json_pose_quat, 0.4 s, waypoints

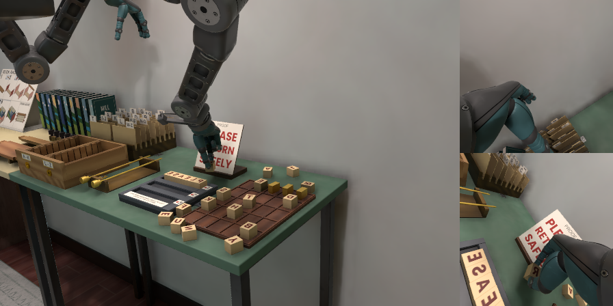R 382 -254 860, 6 -12 -99, 88 47 0, 12, tips 15 29 124, 15 68 125, 6 44 70, -10 40 62. L 458 117 1211, 0 0 -100, -100 0 0, 96, tips 15 12 123, 21 -106 124, 4 -106 125, -13 -107 122. Camera -414 -1000 1235, 73 61 -31, 63 -78 -6
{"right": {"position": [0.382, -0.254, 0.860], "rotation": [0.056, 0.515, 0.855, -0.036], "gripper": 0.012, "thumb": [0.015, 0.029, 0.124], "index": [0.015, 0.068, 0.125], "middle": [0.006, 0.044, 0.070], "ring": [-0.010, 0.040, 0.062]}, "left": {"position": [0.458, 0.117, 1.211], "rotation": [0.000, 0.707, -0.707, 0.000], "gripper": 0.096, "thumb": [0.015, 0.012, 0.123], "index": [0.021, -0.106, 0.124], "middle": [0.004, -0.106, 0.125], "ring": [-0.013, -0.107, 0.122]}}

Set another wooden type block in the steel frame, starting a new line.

{"right": {"position": [0.320, -0.270, 0.873], "rotation": [0.051, 0.606, 0.793, -0.042], "gripper": 0.000, "thumb": [0.015, 0.038, 0.121], "index": [0.016, 0.058, 0.123], "middle": [0.007, 0.044, 0.065], "ring": [-0.010, 0.041, 0.058]}}
